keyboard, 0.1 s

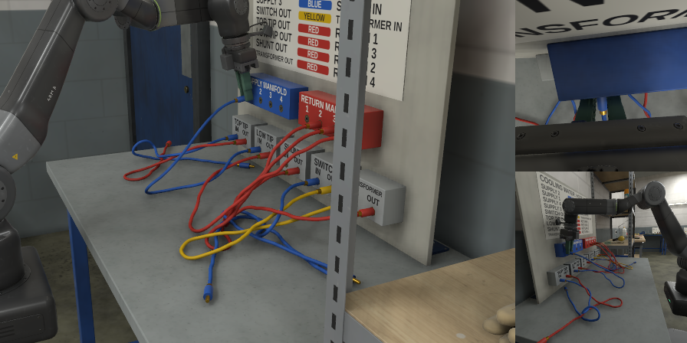R -25 288 1481, 18 98 8, 43 -1 -90, 13. Base. Camera 498, 0 31 95, 100 -1 0

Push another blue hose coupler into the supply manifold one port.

> f1 s2 x13
